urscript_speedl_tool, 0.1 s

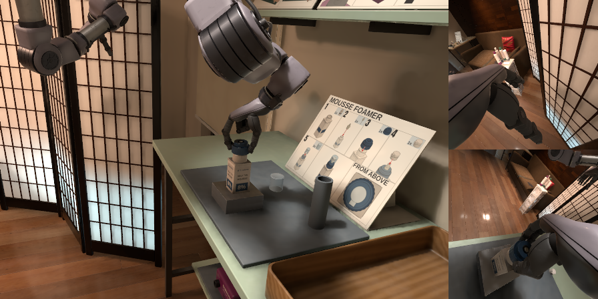R 63 315 858, -1 100 0, -91 -1 40, 40, tips 15 20 124, 23 74 125, 5 75 125, -12 43 55, -28 40 51. L -487 151 1393, 12 94 33, 94 0 -35, 96, tips 15 12 123, 26 -105 124, 5 -106 125, -16 -106 122, -40 -102 103. Base. Camera 495, 2 36 93, 100 -6 0

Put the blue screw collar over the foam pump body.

speedl(in_tool([-0.003, 0.001, 0.010, 0.00, -0.01, -0.72]), a=5) # right
rq_move(188) # right
set_thumb([0.011, 0.001, -0.001]) # right
set_index([0.000, 0.000, 0.000]) # right
set_middle([0.000, 0.000, 0.000]) # right
set_ring([0.000, 0.000, 0.000]) # right
set_little([0.000, 0.000, 0.000]) # right
speedl(in_tool([0.000, 0.000, 0.000, 0.00, 0.00, 0.00]), a=5) # left
rq_move(0) # left
set_thumb([0.000, 0.000, 0.000]) # left
set_index([0.000, 0.000, 0.000]) # left
set_middle([0.000, 0.000, 0.000]) # left
set_ring([0.000, 0.000, 0.000]) # left
set_little([0.000, 0.000, 0.000]) # left
set_base([0.000, 0.000, 0.00])
